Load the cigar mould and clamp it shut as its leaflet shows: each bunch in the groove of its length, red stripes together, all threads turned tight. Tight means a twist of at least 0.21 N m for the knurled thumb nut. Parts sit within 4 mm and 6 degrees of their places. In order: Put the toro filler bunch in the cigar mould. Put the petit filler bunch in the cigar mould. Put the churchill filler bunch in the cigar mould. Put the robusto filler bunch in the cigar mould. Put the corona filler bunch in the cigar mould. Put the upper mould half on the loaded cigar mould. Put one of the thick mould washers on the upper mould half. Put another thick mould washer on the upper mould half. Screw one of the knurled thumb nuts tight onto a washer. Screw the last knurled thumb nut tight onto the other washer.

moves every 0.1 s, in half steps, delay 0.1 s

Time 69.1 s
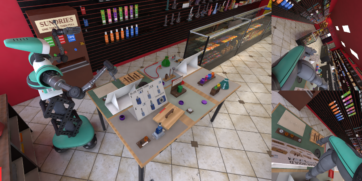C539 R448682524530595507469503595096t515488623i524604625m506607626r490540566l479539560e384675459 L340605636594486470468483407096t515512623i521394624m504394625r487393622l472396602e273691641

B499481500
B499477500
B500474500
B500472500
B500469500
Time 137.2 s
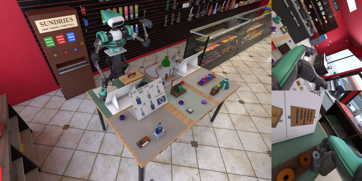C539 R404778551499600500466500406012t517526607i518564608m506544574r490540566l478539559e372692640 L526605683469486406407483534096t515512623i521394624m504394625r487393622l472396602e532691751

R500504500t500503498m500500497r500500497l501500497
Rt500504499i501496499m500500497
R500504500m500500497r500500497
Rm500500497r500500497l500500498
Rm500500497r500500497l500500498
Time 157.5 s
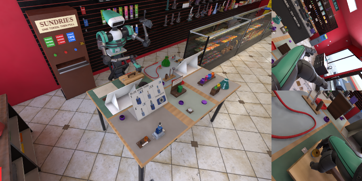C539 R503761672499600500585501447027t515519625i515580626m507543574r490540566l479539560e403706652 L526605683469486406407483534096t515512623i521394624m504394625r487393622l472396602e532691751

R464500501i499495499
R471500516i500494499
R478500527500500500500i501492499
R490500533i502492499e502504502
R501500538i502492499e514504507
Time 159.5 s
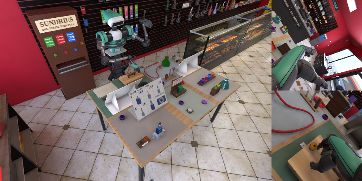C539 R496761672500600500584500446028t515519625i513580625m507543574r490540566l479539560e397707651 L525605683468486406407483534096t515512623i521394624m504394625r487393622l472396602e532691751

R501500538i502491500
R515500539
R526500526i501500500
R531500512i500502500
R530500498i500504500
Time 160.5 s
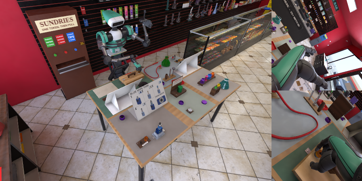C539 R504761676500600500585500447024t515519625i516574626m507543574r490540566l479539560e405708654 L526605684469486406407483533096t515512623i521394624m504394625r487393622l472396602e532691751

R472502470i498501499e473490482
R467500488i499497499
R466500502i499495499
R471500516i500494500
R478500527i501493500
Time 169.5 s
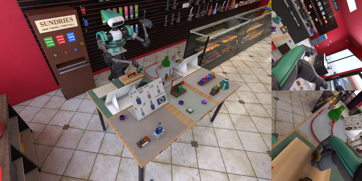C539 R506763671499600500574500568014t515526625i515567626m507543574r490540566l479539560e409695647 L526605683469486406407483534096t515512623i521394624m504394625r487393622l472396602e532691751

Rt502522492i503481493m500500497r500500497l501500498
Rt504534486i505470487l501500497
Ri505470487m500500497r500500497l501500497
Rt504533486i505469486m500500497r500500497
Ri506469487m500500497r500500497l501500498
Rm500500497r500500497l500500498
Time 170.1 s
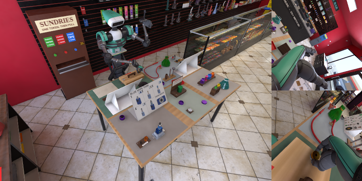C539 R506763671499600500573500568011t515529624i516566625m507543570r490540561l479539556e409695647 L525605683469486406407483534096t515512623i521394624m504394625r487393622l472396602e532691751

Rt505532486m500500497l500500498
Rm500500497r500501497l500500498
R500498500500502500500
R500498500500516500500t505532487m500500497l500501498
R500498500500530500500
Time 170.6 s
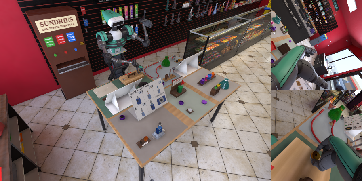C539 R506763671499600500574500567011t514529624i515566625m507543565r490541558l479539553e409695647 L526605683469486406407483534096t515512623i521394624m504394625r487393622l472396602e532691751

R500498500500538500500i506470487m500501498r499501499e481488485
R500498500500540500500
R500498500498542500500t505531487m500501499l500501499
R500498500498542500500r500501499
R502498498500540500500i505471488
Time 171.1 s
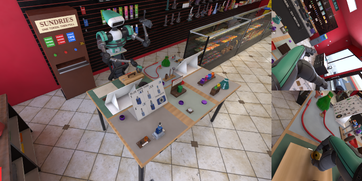C539 R506763671499600500592501539011t513529624i515566625m507545563r490542557l478541551e405693644 L526605683469486406407483534096t515512623i521394624m504394625r487393622l472396602e532691751

R502500498500540500500
R500498498500542500500
R500498500500542500500t508532487i501470487l500501500
R500500500500540500500t510533486i500469486r500501500
R500500500498540500500
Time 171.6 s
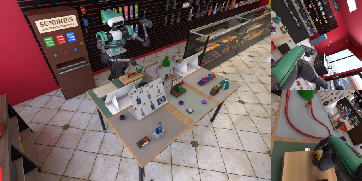C539 R506763671500600500600500504011t510529623i521565625m507545562r490543556l478542551e402696645 L526605683469486406407483534096t515512623i521394624m504394625r487393622l472396602e532691751

R500498500498542500500t514533486
R500500498500540500500
R500498498500530500500
R500500500500498500500t516534485i501470486
hold
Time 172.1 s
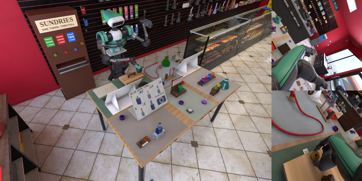C539 R506763671501600500597499476011t509529623i520565625m507545562r490543556l478542551e402702648 L526605683469486406407483534096t515512623i521394624m504394625r487393622l472396602e532691751

Rt517534485
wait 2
Rt514530488i502474489
Rt506513497i500489497
Rt499500500i501500500
Rt499499500i501501500
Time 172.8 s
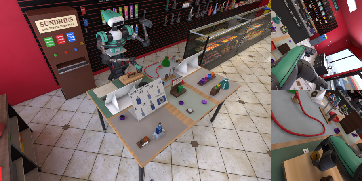C539 R506763671501600500598499482013t511527624i517566625m507545562r490543556l478542551e402701648 L526605683469486406407483534096t515512623i521394624m504394625r487393622l472396602e532691751

Rt500499500i501501500
Rt501499500i500502500
Rt501496500i500504500m500500501
Rt503492500i498508500m500499505r500500503l500500503
Rt503494500i497506500m500498507r500498506l501498505
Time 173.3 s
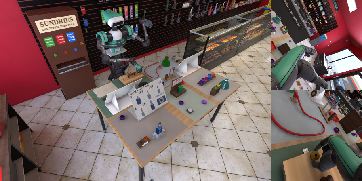C539 R506763671500600500598500481019t511524624i518570625m507545563r490543556l478542551e402701648 L526605683469486406407483534096t515512623i521394624m504394625r487393622l472396602e532691751

Rt503497500i498502500m499499509r500498504l501497506
Rt502501500i499499500r500498505l500499503
Rm500501504r500499504l500500502
Rr500499504l500500502
Rm500500502r500500502
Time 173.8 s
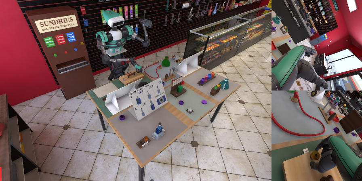C539 R506763671500600500598500481023t515520624i516574625m506543573r490541564l478540557e402701648 L526605683469486406407483534096t515512623i521394624m504394625r487393622l472396602e532691751

Rr500500502
R500498500r500500501l501500501
R500488500i499500500
R500476500t500501500i499499500
R496454496t501503500i500497500
R493438491500502500500t501500500i500499500
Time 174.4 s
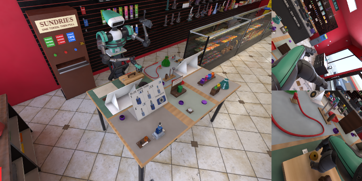C539 R506760671500600500598500481023t515521624i515573625m506543574r490540566l479540559e402701647 L526605683469486406407483534096t515512623i521394624m504394625r487393622l472396602e532691751

R478438470500508500500t500503500i500496500m500500499
R460456449500514502500t500499500i499500500m500501500e458472473
R441476424500518502500e436474471
R428490409500522502500i500501500m500500501e422478474
R421500400500524500500e413482482
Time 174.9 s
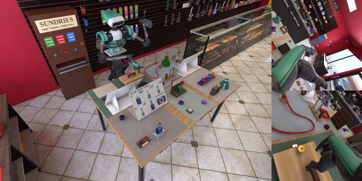C539 R496749659500600500596500471021t515521624i515572625m506544574r490540566l479540559e393695641 L526605683469486406407483534096t515512623i521394624m504394625r487393622l472396602e532691751

R421500398500524500500
R421500398500524500500
R421500400500524502500
R421500400500526502500
R423498398500526500500e436470501
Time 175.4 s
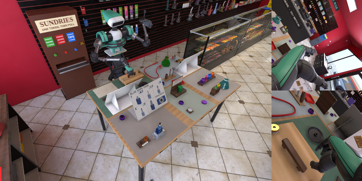C539 R476749634500600500587500451022t515521624i515572625m506543575r490540566l479540559e371690639 L526605683469486406407483534096t515512623i521394624m504394625r487393622l472396602e532691751

R421500398500524500500e440468504
R421500398500524502500e448470504
R421500400500524502500
R421498400500524500500
R421498400500524500500
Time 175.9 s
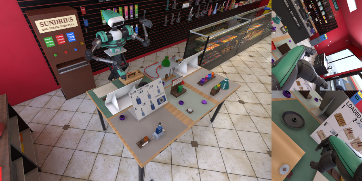C539 R455749608500600500574500433022t515521624i515572625m506543575r490540566l479540559e356683640 L526605683469486406407483534096t515512623i521394624m504394625r487393622l472396602e532691751

R421500398498526500500
R421500398498526500500
R421500400500524502500
R421500400500524502500
R421498398498526500500
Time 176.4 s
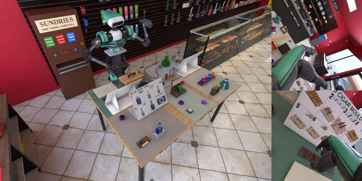C539 R435749582500600501558501419022t515521624i515572625m506543575r490540566l479540559e349679642 L525605683469486406407483534096t515512623i521394624m504394625r487393622l472396602e532691751

R421500400498526500500e502492496
R425502404500524500500
R438516419500520500500
R454538441498514502500
R474560466498508502500
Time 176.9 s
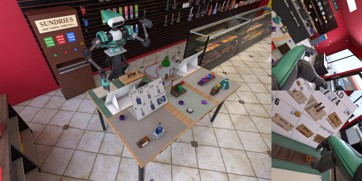C539 R417750560500600501542501409022t515521624i515572625m506543575r490540566l479540559e350678641 L525605683469486406407483534096t515512623i521394624m504394625r487393622l472396602e532691751

R489574487
R498566500
R500546502
R502522500
hold
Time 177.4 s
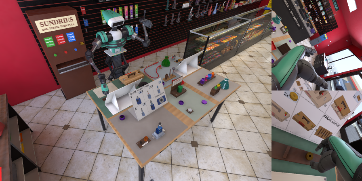C539 R414766556499600500538500408022t515521624i515572625m506543575r490540566l479540559e357685641 L526605683469486406407483534096t515512623i521394624m504394625r487393622l472396602e532691751

R502502502
R500500502
hold
R500502500
R502510500
R504520502
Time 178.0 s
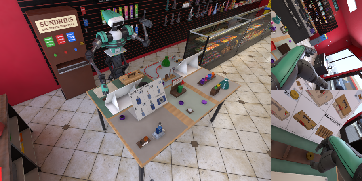C539 R414766556499600500538500408022t515521624i515572625m506543575r490540566l479540559e357685641 L526605683469486406407483534096t515512623i521394624m504394625r487393622l472396602e532691751

R504528502
R504524502
R504518502t500501500i500498500
Rt500505500i500495500
R500504500
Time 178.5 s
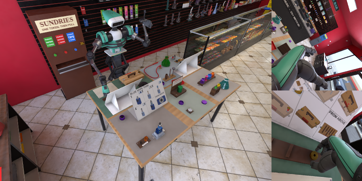C539 R415772556500600500538500408022t515521624i515572625m506543575r490540566l479540559e360688641 L526605683469486406407483534096t515512623i521394624m504394625r487393622l472396602e532691751

Ri500495500
Rt500504500i500495500
Ri500499500
Rt500501500i500497499
Rt501505499i501493498m500500497r500500498l500500499
R500492500r500500497l500500497
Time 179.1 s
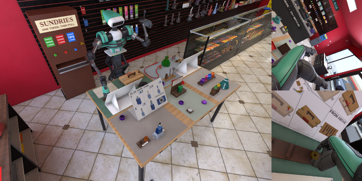C539 R415772556499600500538500408014t515526624i515568626m506543575r490540566l479540559e360688641 L526605683469486406407483534096t515512623i521394624m504394625r487393622l472396602e532691751

R500478500t501506499i501493499m500500497
R498452500m500500497r500500497
R498430502m500500497r500500497l500500498e470464498
R500416502t500507498m500500497l500501498e468458498
R502410502m500500497r500500497l500501498
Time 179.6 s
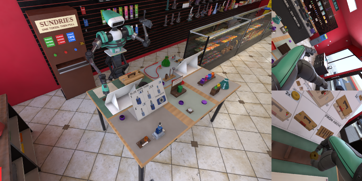C539 R415764556499600500538500408014t515526624i516566626m506543570r490540562l479540556e356684641 L526605683469486406407483534096t515512623i521394624m504394625r487393622l472396602e532691751

R509422517502488500500
R522436534500476500500t501506499m500500497r500501498l500501498
R538462563500458500500
R550480586502442500500
R557494602502432500500
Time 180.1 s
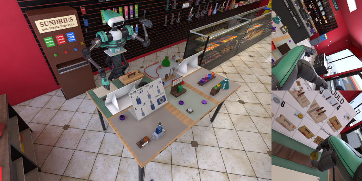C539 R419747563499600499552500415013t515526624i516566626m506544566r490541559l478541553e348677642 L526605683469486406407483534096t515512623i521394624m504394625r487393622l472396602e532691751

R561498607502428498500
R562500609502426498500
R564500609502426498500
R564500611502426498500
R564500611502426500500e523510490
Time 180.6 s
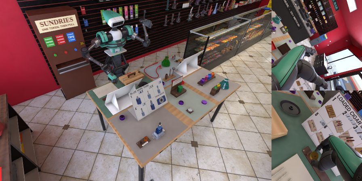C539 R434746590499600499592500461013t515526624i516566626m506543565r490541559l478541553e345676644 L525605683469486406407483534096t515512623i521394624m504394625r487393622l472396602e532691751

R564500609502426500500e533512486
R564500609502426498500
R559506602502432498500
R553514594502438500500
R541530569502454500500
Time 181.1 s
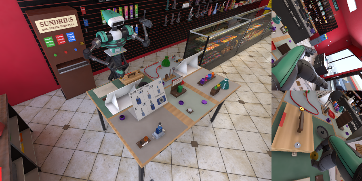C539 R450746617500600499597500524013t515526624i516566626m506543565r490541559l478541553e352680641 L526605683469486406407483534096t515512623i521394624m504394625r487393622l472396602e532691751

R525548542502472500500
R511550519502488500500
R503538508
R500520502
R498508500
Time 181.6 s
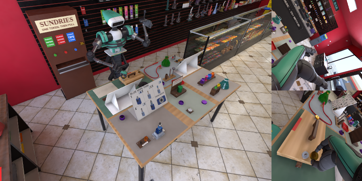C539 R456756627500600500589500546013t515526624i516566626m506543565r490541559l478541553e360687640 L526605683469486406407483534096t515512623i521394624m504394625r487393622l472396602e532691751

hold
hold
R498500504
R497502508
R493504516
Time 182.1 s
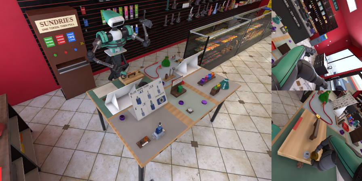C539 R456758628500600500589500546013t515526624i516566626m506543565r490541559l478541553e360687641 L526605683469486406407483534096t515512623i521394624m504394625r487393622l472396602e532691751

R493506520
R493508518
R495510512
R498510506500504500500
R498508502500512500500
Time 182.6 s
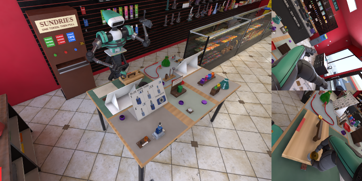C539 R455760631500600500589500545013t515526624i516566626m506543565r490541559l478541553e358688641 L526605683469486406407483534096t515512623i521394624m504394625r487393622l472396602e532691751

R500506502500528500500e484488501
R498504500500544500500
R498500500500558500500t502506499m500501500r499501499
R498502500500568500500
R498502502500572500500
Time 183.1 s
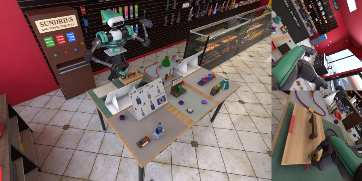C539 R454761631500600500599500512013t515527624i516566626m506544565r490542558l478541553e354685642 L526605683469486406407483534096t515512623i521394624m504394625r487393622l472396602e532691751

R500500502500570500500
R500500502500568500500
R500500500498564500500
R500500500498550500500
R500500500500534500500
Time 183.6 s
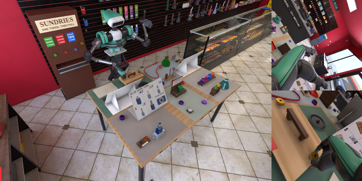C539 R454761631501600500589500455013t515527624i516565626m506544565r490542558l478541552e350688645 L526605683469486406407483534096t515512623i521394624m504394625r487393622l472396602e532691751

hold
R500500500500506502500
hold
hold
Rt502505499i500496499
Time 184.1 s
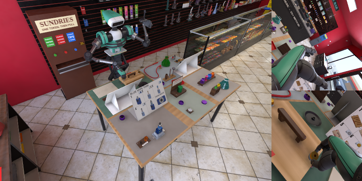C539 R454761631500600500584500446013t515526624i516565626m506544565r490542558l478541552e351690646 L526605683469486406407483534096t515512623i521394624m504394625r487393622l472396602e532691751

Rt501502500i500499500
R496498506t500499500i500501500
R493498510t500499500i500501500
R489500511t500498500i500501500
R487500509t500497500i501500500
R480500501t500494500i501503499m500500501r500500501l500499501
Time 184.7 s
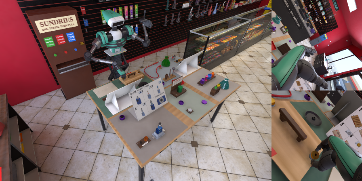C539 R453761632500600500584500446017t515525624i515571626m506544565r490542558l478541552e350690646 L526605683469486406407483534096t515512623i521394624m504394625r487393622l472396602e532691751

R471500492i501502499m500499505r500499504l501498503
R464500493i500499498m500500506l500499503
R464500501m500500506r500500504
R469502516i499492499m500500504r500501503l500500502
R476500526i500490499r500500502
